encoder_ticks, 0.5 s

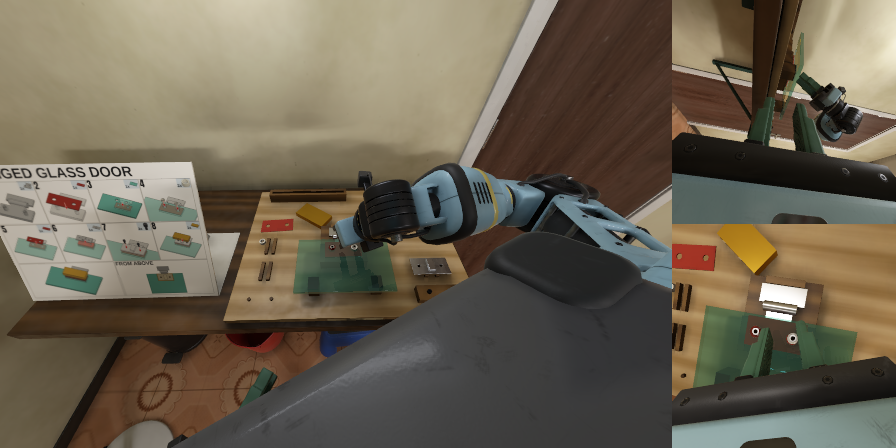R joints 82 54 -69 138 -134 96 79, 433 -217 959, 51 -3 -86, -6 -100 0, 29. L joints 20 51 -71 132 -93 -27 19, 268 45 886, 64 -77 0, 0 1 100, 24. Torso joints 451. Base. Head -27 48. Camera 157 -36 1364, 60 -30 -74, -45 -89 0
2981,2658,1265,3619,521,3139,2950,29,2279,2631,1241,3546,992,1744,2265,24,451,0,0,2048,1741,2593

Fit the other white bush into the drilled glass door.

3046,2515,1244,3405,610,2963,2596,30,2279,2631,1240,3543,989,1743,2270,24,452,0,0,2048,1743,2593
